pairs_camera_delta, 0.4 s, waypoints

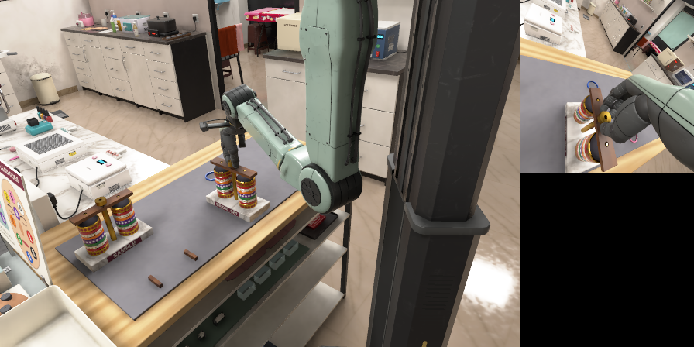R -85 -40 1147, 6 86 51, -23 -48 84, 17, tips 14 37 147, 31 74 149, 7 73 149, -13 52 68. Base. Camera 723, -7 -86 -51

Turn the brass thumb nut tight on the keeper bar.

position x=+0 y=+1 z=+1 rotation rx=+0.1 ry=+2.5 rz=+1.4 grip=-16 thumb thumb_x=+14 thumb_y=+28 thumb_z=-10 index index_x=-3 index_y=-13 index_z=-5 middle middle_x=+0 middle_y=-13 middle_z=-6 ring ring_x=+0 ring_y=+0 ring_z=+0 | base forward=+0 left=+0 turn_left=+0.0
